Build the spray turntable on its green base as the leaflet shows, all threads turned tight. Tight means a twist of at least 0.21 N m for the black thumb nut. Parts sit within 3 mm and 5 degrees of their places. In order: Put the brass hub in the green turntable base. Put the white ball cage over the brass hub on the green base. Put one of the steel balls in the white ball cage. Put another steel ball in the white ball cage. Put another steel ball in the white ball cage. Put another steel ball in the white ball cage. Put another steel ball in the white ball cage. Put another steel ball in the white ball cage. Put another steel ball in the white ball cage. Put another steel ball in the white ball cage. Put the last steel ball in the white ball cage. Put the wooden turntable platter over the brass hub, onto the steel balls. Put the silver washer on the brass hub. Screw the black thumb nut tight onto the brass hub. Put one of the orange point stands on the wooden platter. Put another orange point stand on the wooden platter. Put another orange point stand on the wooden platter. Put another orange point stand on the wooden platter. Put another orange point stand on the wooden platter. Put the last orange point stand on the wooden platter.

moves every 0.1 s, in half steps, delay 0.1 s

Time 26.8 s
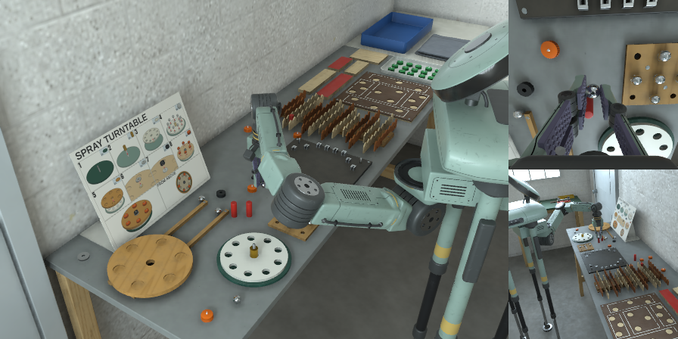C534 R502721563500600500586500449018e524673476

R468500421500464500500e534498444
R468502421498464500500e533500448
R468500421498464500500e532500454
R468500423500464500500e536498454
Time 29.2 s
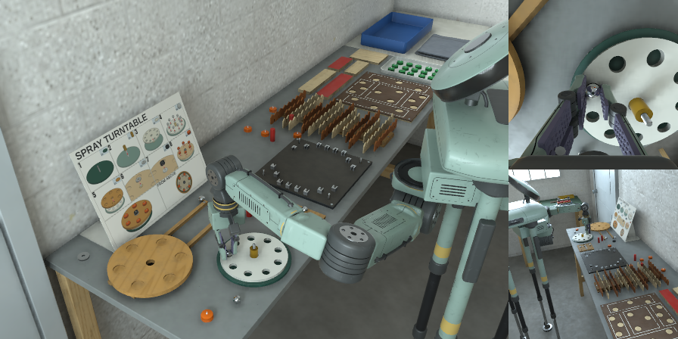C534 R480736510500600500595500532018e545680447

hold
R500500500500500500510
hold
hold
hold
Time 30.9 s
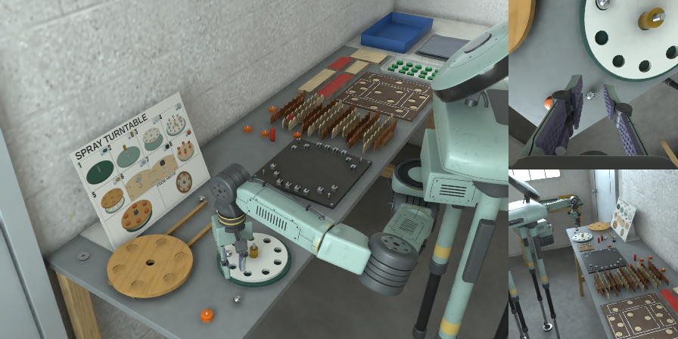C534 R487725477500600501595500532028e566679435

R508548459
R504542482
R503526496
hold
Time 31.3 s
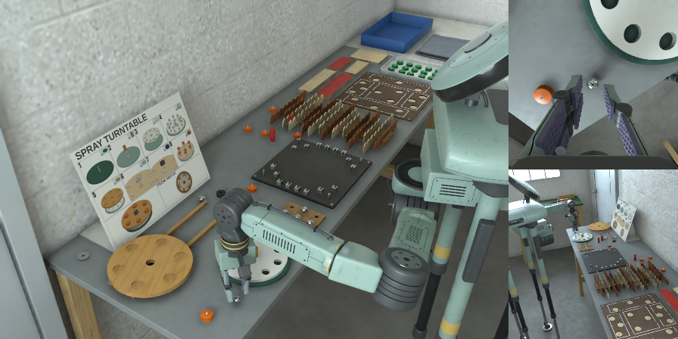C534 R488734472500600501595500532028e569684432

hold
hold
R498510502
R498522502
R500526502
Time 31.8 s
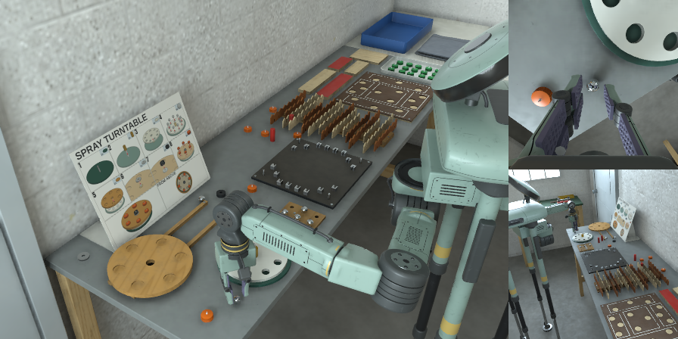C534 R488737472500600500595500532028e568685432

R500520500
hold
R500502500
R500500500500500500472
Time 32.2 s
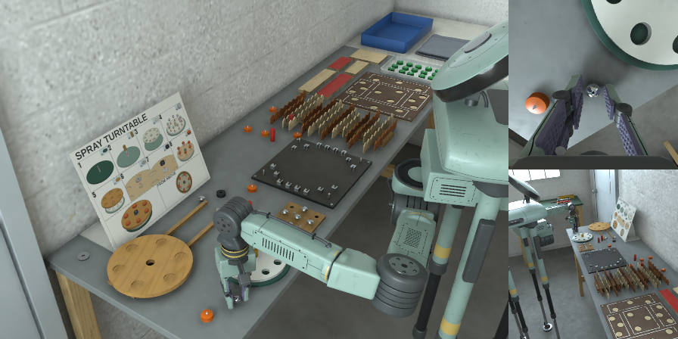C534 R488739472500600500595500532028e568687432

hold
hold
hold
hold
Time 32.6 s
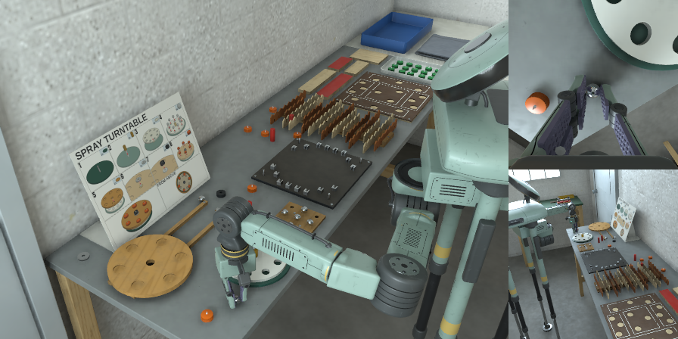C534 R488739472500600500595500532018e568687432

hold
hold
hold
R500476500e499484504
R500450502e499470508
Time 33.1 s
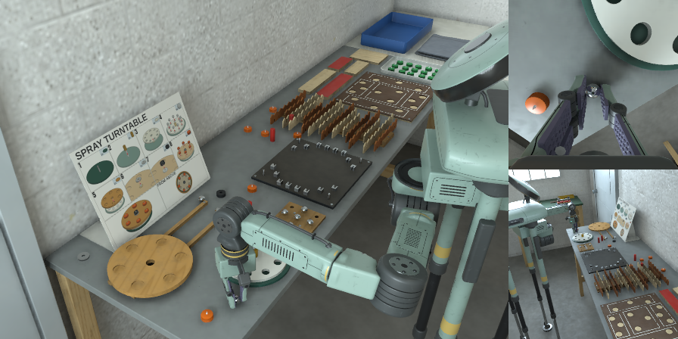C534 R488737472500600500595500532018e568686432

R498428514e492462513
R496422532e481458520
R490440557e468462526
R487470579e456474528
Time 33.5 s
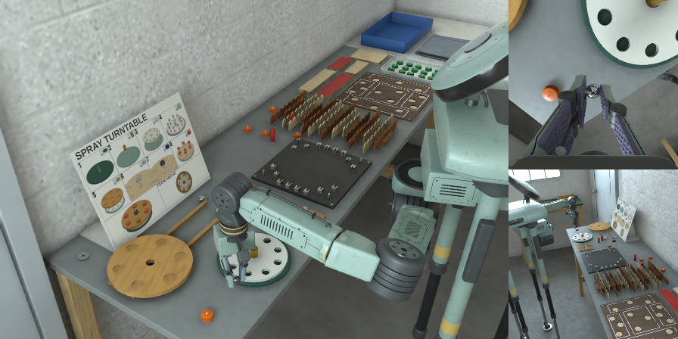C534 R487723479500600500595500532018e565677436

R486500591e450486530
R486522587
R492546563
R495562540
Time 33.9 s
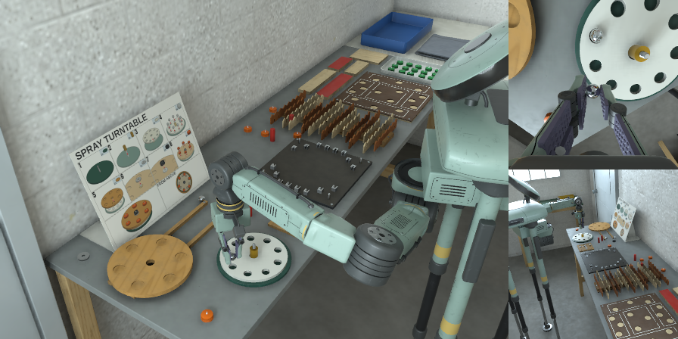C534 R484726496500600500595500532018e555677441

R498560518e488524498
R499544504
R500524500
hold
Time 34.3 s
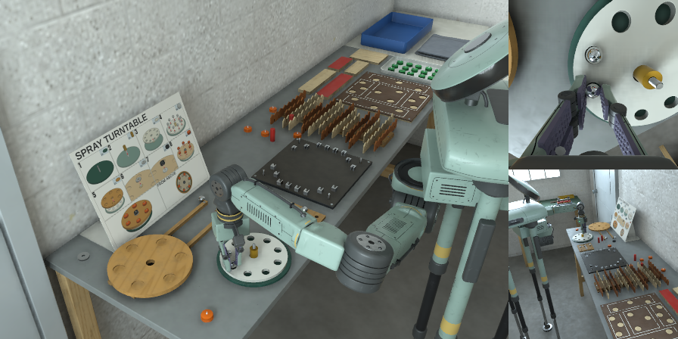C534 R484737499500600500595500532018e553681441

hold
hold
R500500500500500500510
hold
hold
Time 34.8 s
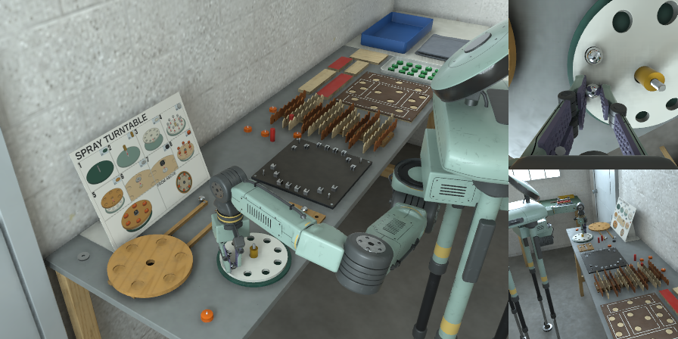C534 R484736499500600500595500532021e553681441

hold
hold
hold
R502472500
R507446507
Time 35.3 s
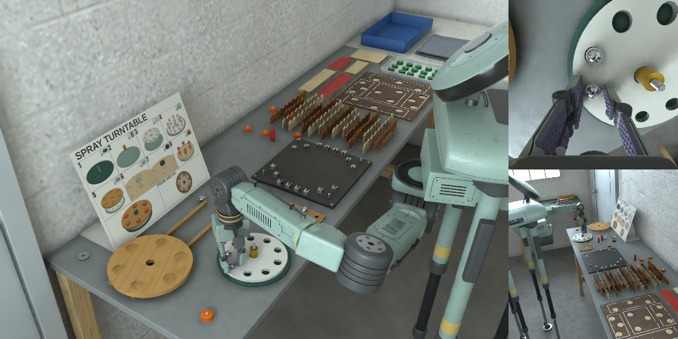C534 R484736499500600500595500532028e553680441

R527436528e507462511
R549444553e506458513
R565466569e505468511
R571488576e498478512
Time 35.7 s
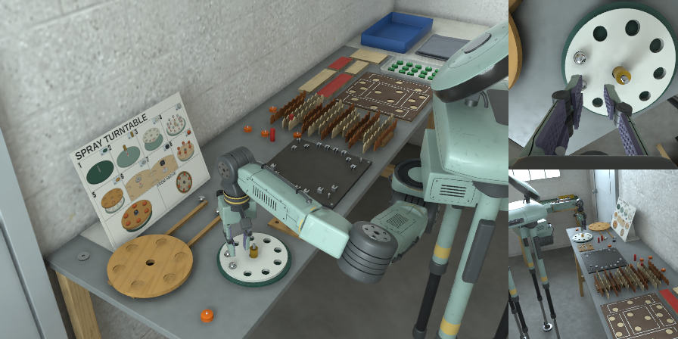C534 R491723507499600500595501532028e555673443

R572498578e490486513
R574500581e474510513
R576502583e465510520
R572506578e471494524
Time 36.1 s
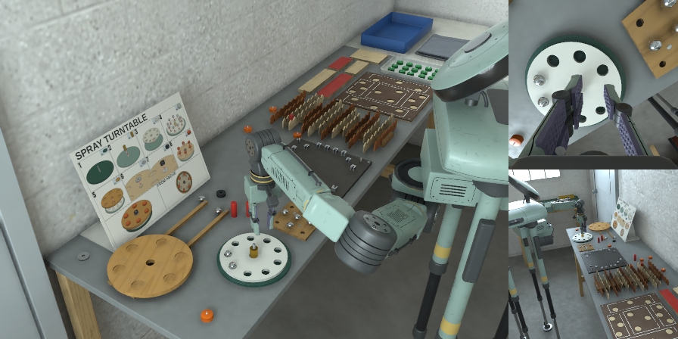C534 R507723524499600500595501532028e551672446

R569518574e460506527
R560532563e452528526
R539542542e463528519
R519542521
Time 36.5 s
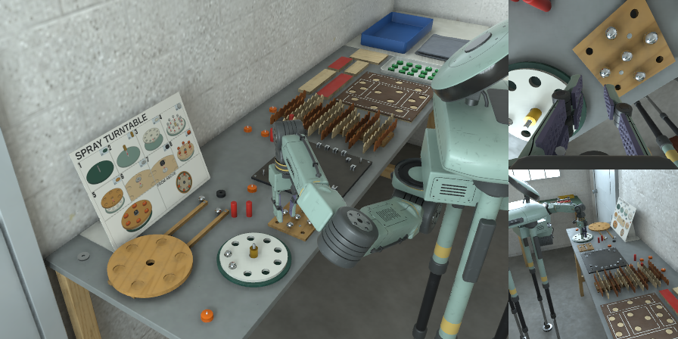C534 R521729539499600500595501532028e542675451

R505526507
R500510502
hold
hold
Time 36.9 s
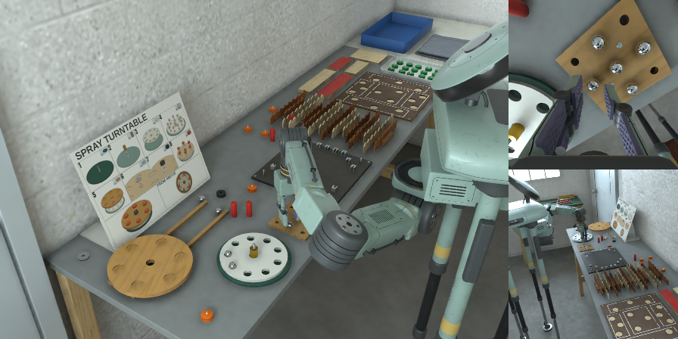C534 R522732540500600500595500532028e541676452

R500512498
R500522498
R500524500
R500520500
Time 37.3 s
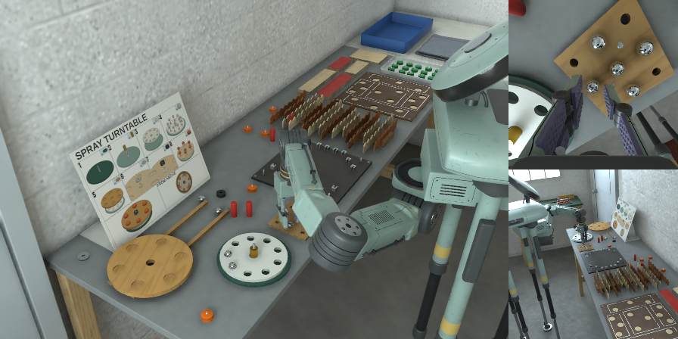C534 R522735540500600500595500532028e541678451

R500510500
hold
R500500500
R500500500500500500472
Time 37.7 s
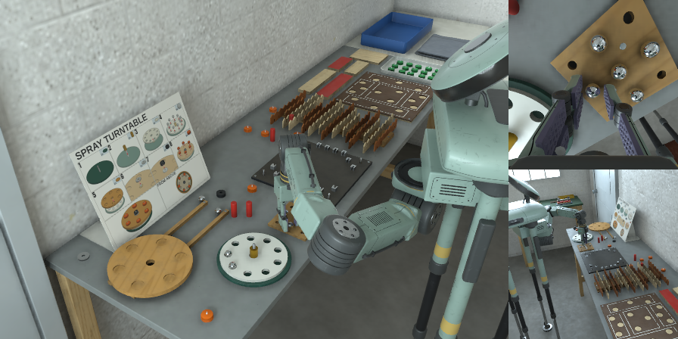C534 R522737540500600501595500532028e540679451

hold
hold
hold
hold
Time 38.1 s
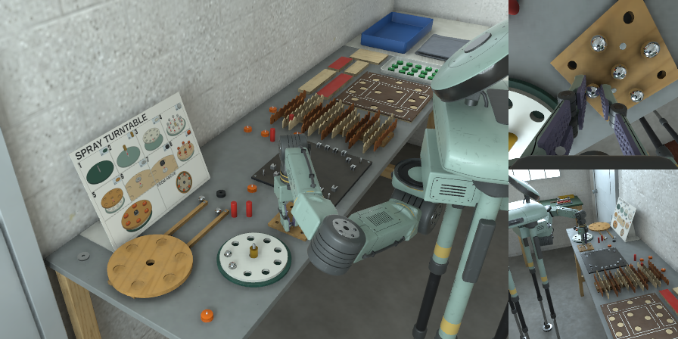C534 R522737540500600501595500532018e540679451

hold
hold
hold
R500476500
R496450497e507478505
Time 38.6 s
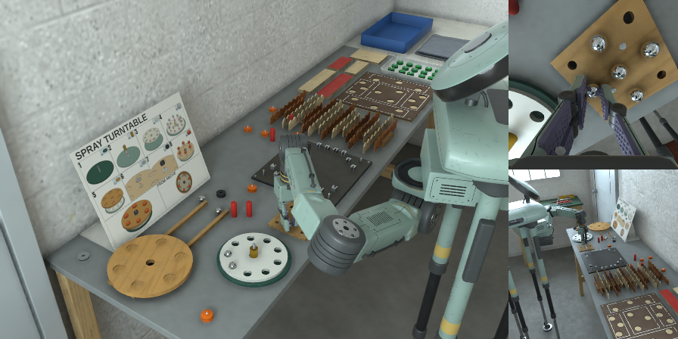C534 R522735540500600501595500532018e541678451

R479432489e512474502
R459430478e512478500
R434448467e508492497
R419478459e501510496
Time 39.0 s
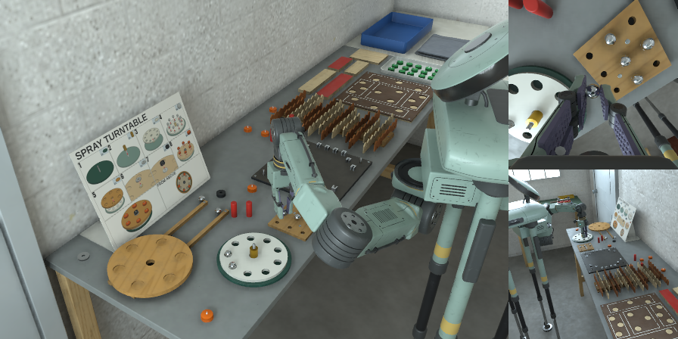C534 R514722536500600501595500532018e543674451

R413504454e497520496
R419524457e495522495
R438546467e493528495
R460562481e493530495
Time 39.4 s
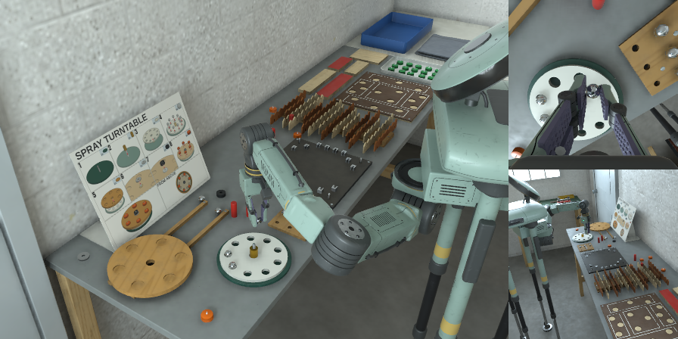C534 R496728526501600501595499532018e542679450

R479562491e492530497
R494546499
R502526502
R502508500
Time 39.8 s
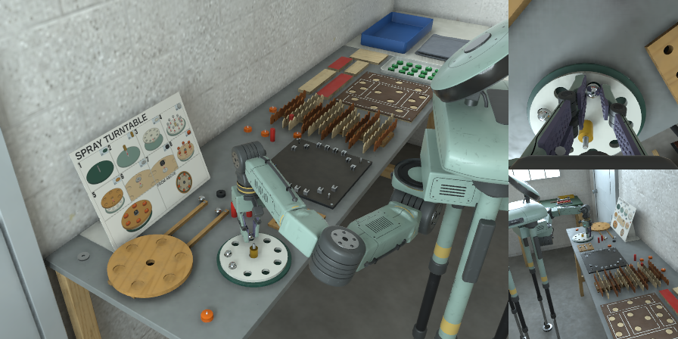C534 R494736526500600500595500532018e541685449

hold
hold
R500500500500500500510
hold
hold
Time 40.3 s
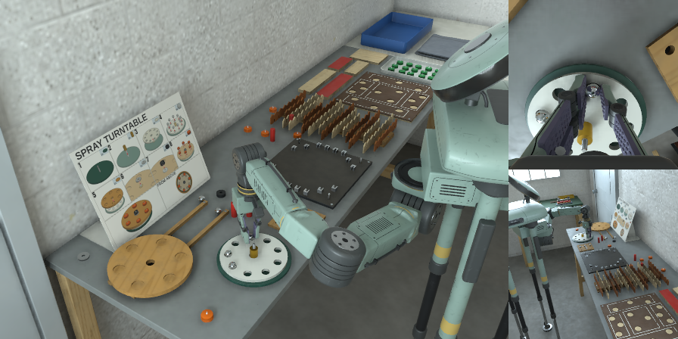C534 R495736526500600501595500532022e541685448

hold
hold
hold
R500476500
R503454504
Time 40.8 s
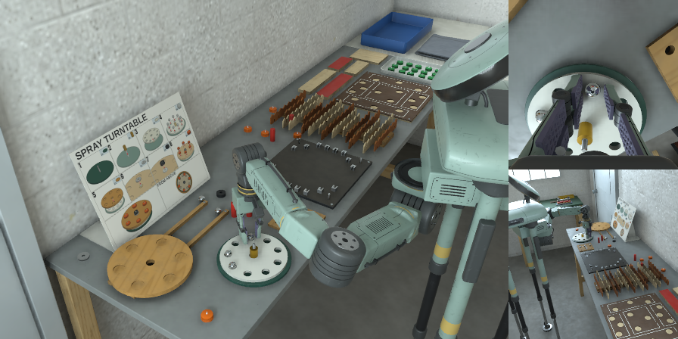C534 R495736526500600500595500532028e541684449

R521442523e496464518
R537444543e493458523
R552460561e486462530
R559482570
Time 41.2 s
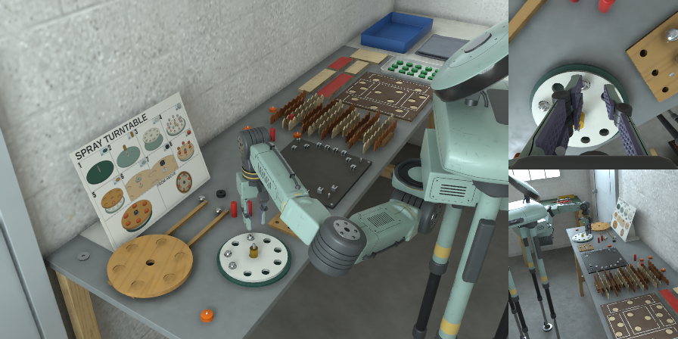C534 R500724532499600500595500532028e540676453

R561498573
R563508575e470482544
R557522568e472484543
R547534555e475494535
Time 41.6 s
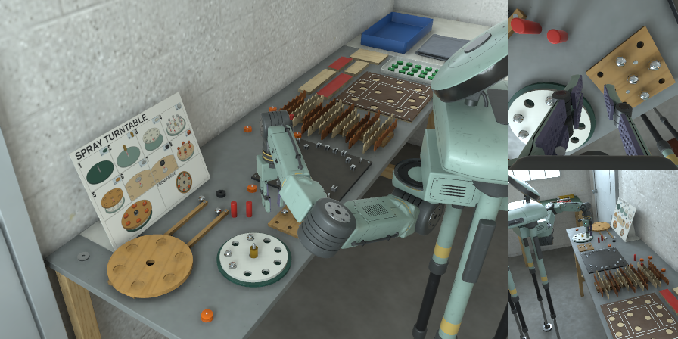C534 R513724548499600500595501532028e534672462

R528540534
R514538516
R503524504
hold
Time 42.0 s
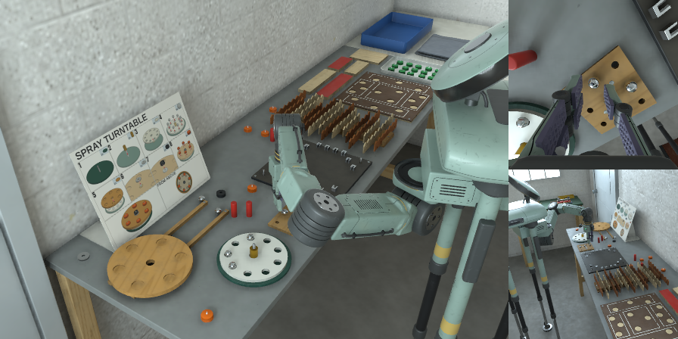C534 R519732555500600500595500532028e531674465

hold
hold
R500512498
R500522498
